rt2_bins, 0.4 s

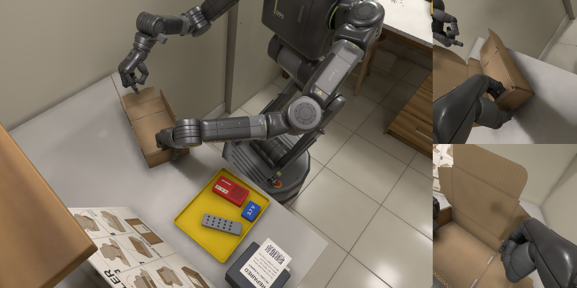R 597 -147 953, 12 34 -93, 98 8 16, 0, tips 21 44 80, 17 48 124, 6 44 75, -10 40 66, -22 39 60. L 601 92 863, 23 3 -97, 10 99 5, 12, tips 14 -33 124, 25 -61 125, 4 -61 124, -10 -43 54, -22 -41 50. Base. Camera 786 616 1664, -33 -48 -81, -83 56 1

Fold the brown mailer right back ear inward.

0 133 130 127 135 133 113 255 128 128 128 128 128 128 128 128 128 128 128 128 128 128 128 128 128 173 127 129 130 193 129 128 129 127 127 129 129 128 129 128 131 134 129 129 133 128 128 128
